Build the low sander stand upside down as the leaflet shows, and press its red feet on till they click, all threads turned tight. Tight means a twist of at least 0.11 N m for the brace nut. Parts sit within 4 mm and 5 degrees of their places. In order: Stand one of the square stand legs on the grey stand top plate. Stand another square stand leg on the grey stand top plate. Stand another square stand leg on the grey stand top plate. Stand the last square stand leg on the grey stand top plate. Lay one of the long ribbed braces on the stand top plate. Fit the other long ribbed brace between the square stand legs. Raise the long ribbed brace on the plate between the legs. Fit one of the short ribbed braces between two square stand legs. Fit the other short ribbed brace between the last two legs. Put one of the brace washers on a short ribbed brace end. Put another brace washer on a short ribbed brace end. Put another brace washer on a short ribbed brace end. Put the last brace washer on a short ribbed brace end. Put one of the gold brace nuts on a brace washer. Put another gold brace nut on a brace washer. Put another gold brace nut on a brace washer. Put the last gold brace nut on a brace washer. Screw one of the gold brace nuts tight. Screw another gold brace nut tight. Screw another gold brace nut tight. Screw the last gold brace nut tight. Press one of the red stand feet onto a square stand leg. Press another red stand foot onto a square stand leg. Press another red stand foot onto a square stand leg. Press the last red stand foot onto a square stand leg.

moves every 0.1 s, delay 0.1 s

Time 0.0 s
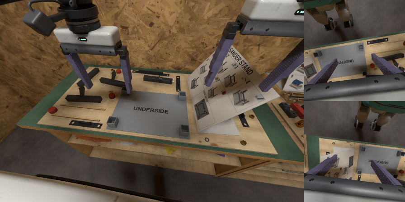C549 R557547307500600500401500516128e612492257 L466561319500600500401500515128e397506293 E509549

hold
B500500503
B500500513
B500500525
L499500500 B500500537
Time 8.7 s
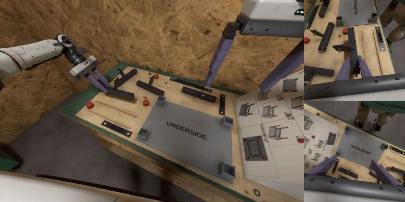C549 R557547307500600500401500516128e612492257 L443602361554582481467500406030e398535300 E509549

hold
L507490499506503498500
Re500500500 L516481498513507497500e481487487
L525474496520512497500
L533471495526515498500
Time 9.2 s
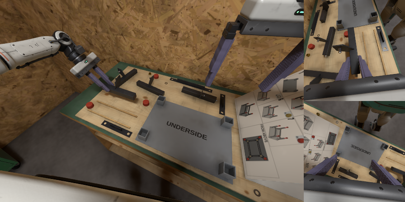C549 R557547307500600500401500516128e612493257 L448597361554584489460514409030e394533297 E509549

L539471495529517499500
L542471495530518500500
L542474494530519502500
L542476494530519505500
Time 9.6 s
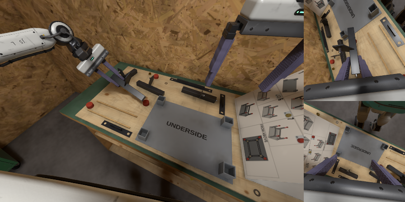C549 R557547307500600500401500516128e612493257 L465585359553584514439549438030e385528289 E509549

L542478494529518507500
L543480494529517509500e509486507
L542482494529516511500
L542483494528516513500
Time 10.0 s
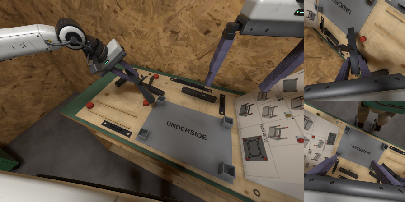C549 R557547307500600500401500516128e612493257 L484576357548578539420557483030e386523290 E509549

L541485495527516515500
L541487496527515517500
L540490495527513518500
L538494495525512519500e548486522
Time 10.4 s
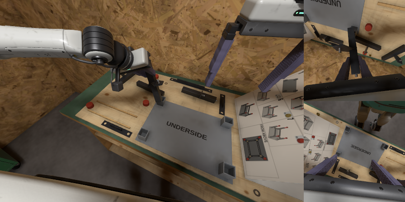C549 R557547307500600500401500516128e612493257 L502571355541568561409533524030e399517299 E509549

L530498497520510517500e544487516
L521501498515507513500
L510501498508503507500
L503500499
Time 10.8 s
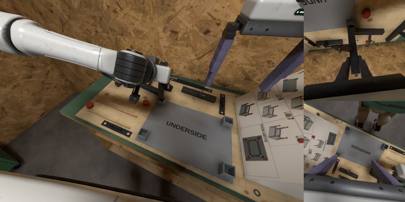C549 R557547307500600500401500516128e612492257 L514570353534558574409502541030e417512306 E509549

hold
hold
L499499500501500500500
hold
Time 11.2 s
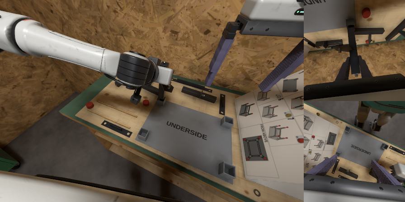C549 R557547307500600500401500516128e612492257 L514570353534558574409501541030e419512307 E509549

L500500500
L500502500
L500504500501500500500
L500505500
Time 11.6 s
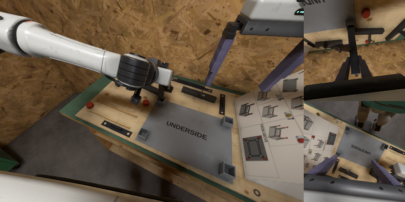C549 R557547307500600500401500516128e612492257 L514571353534557575409501541030e419512307 E509549

L501504500
L500504500
L500504500
L500504500
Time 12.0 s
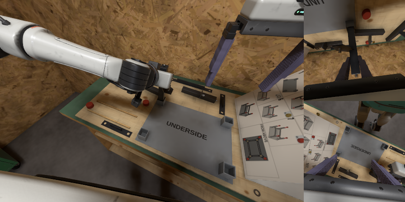C549 R557547307500600500401500516128e612492257 L514574353534557575409500541030e420514308 E509549

L500505499
L500505500
L500505500501500500500
L500504500
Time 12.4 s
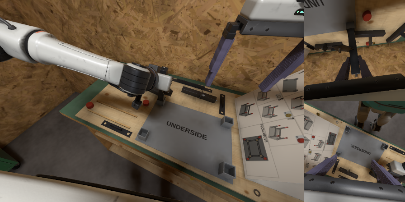C549 R557547307500600500401500516128e612492257 L514576353534557575409500541030e420515308 E509549

L499504500
L499504500
L500505501
L500505501
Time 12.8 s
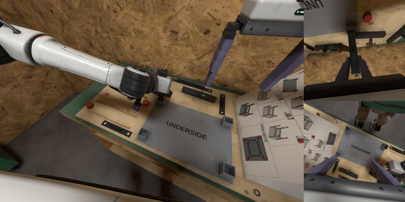C549 R557547307500600500401500516128e612492257 L514579353534557575409501541030e420517309 E509549

L500504500
L500504500
L500504500
L500504500
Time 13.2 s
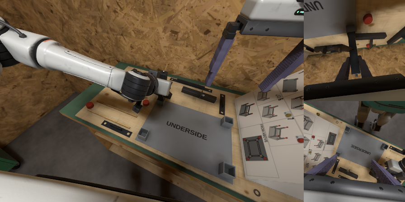C549 R557547307500600500401500516128e612492257 L514581353534557575409500541030e421519309 E509549

L500505500
L500505500
L500504500
hold
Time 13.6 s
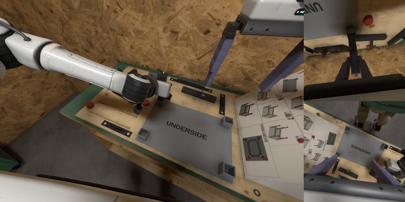C549 R557547307500600500401500516128e612492258 L514583353534557575409500541030e421520310 E509549

hold
hold
L499501500501500500500
L499500500501500500524
hold
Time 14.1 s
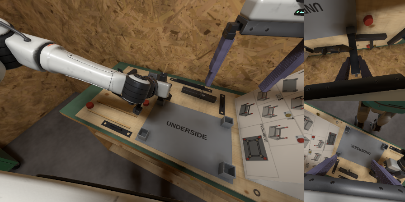C549 R557547307500600500401500516128e612492258 L514583353534556575409500541030e421520310 E509549

L500500501
hold
hold
L500500499
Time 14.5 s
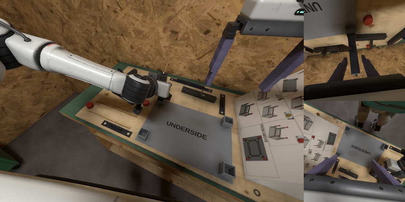C549 R557547307500600500401500516128e612493257 L514583354534556576409500541054e421520310 E509549

R501502502500501500460 L499498497
R505511512501507502460 L495492490
R510522523502516505460 L491485481
R515532532502526508500 L490482476499500500500
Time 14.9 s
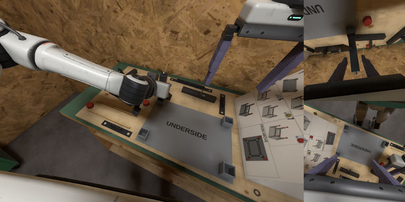C549 R559551311498600501403497524128e613494258 L513581350534556576409500541054e420519309 E509549

R517537539503534511460 L487483477498499500500
R517539542502541514460e514522498 L471485480493495497500
R518539542500545517468e512522499 L454486483487489494500
R517537541498546518500e511524500 L446487484483484491500
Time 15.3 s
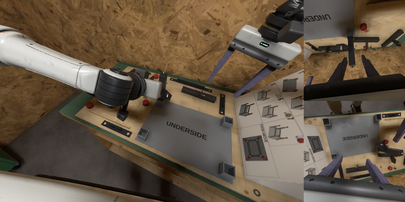C549 R566567328482598508432481571088e618503259 L502573340532561573407506536054e412514305 E509549

R517537541495546520500e508525503 L445488484481481490500
R518538541493545521500 L444488484479478491500
R518538542492542521500 L444487484478474491500
R518538542491538520500 L445487483478472491500e471499468
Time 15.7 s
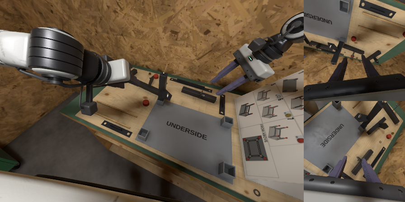C549 R573582343464592518491478597056e621514261 L481568334523574563403524507054e391513291 E509549

R517537541490533519500 L444487483479471493500e476499470
R514531534492524514500 L444487483480470495500e480501474
R510522525496515509500 L444487483482470496500
R504511514499507504500 L443486483485472498500
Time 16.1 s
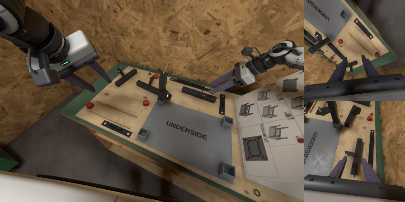C549 R581599361451583526544499590056e617527269 L453562326507591541417528452054e379513277 E509549

R501503505500502501500 L445486484487475499500
L455488487491482500500
L467492490494488501500
L482496495
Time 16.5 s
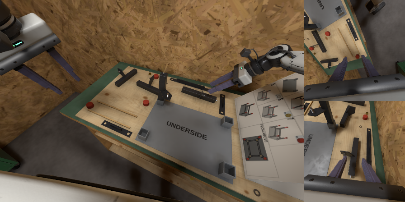C549 R582601364449582527548500588056e615531272 L432556319498596527437520425054e372517268 E509549

L494499499499498501500
hold
hold
hold
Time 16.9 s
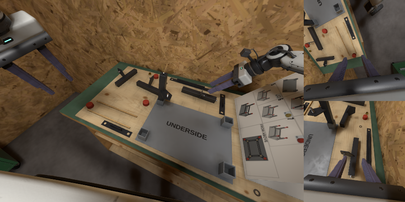C549 R582601364450582527548500588056e615531272 L429556318496597525440518422054e371518266 E509549

hold
hold
L499500501
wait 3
R500514498
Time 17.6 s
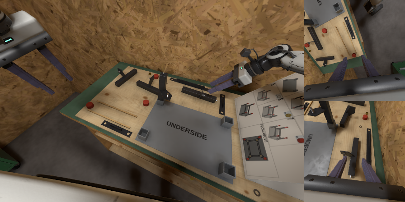C549 R582601364450582527548500588056e615531272 L429556319496597525440518422054e371518266 E509549

R501528497500501500500
R501533498
R500531500
R500522500
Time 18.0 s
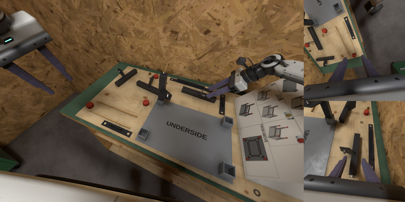C549 R582609363450582527548500588056e615535272 L429556319496597525440518422054e371518266 E509549

R501511500
R500504500
hold
hold
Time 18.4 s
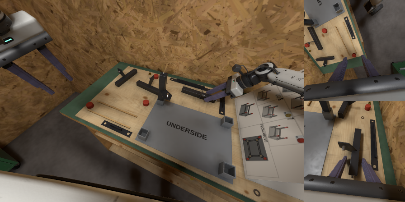C549 R582617363450582528548500588056e614539273 L429556319496597525440518422054e371518266 E509549

R500500500500500500460
R500500500500500500460
R500500500500500500460
R500500500500500500460
R500500500500500500470
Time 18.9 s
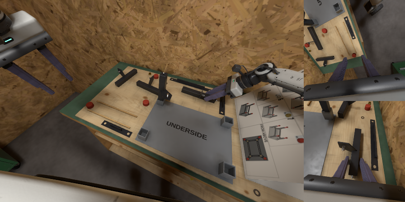C549 R582617363450582528548500588030e614539273 L429556319496597525440518422054e371518266 E509549

hold
R500499500
R500493500
R500484500
R499466501 L500500499
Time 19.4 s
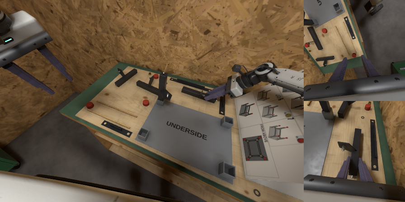C549 R582617363450582527548500588029e614539272 L429556319496597525440518422054e371518266 E509549

R500455500e506476495 Le500500500
R500467500e503481498
R500488500e501494499
hold
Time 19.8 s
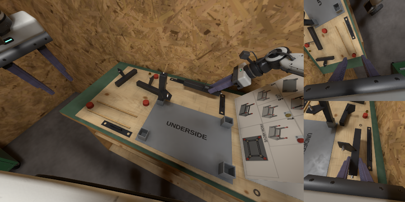C549 R582602363451582528548500587029e615530271 L429556318496597525440518422054e371518266 E509549

hold
hold
hold
hold
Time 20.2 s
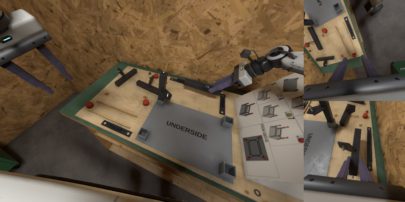C549 R582601363450582527548500588029e615530271 L429555318496597525440518422054e371518266 E509549

R499499500
hold
hold
hold
R498493484496502503500
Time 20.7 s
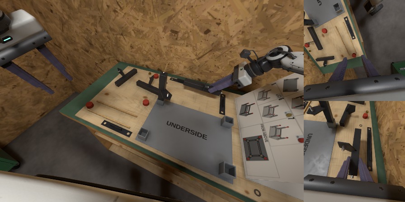C549 R582602363450582527548500588029e615530271 L429555318496597525440518422054e371518266 E509549

R496487468489505504500
R495481456483508504500
R493478449478511504500
R493478446474513503500
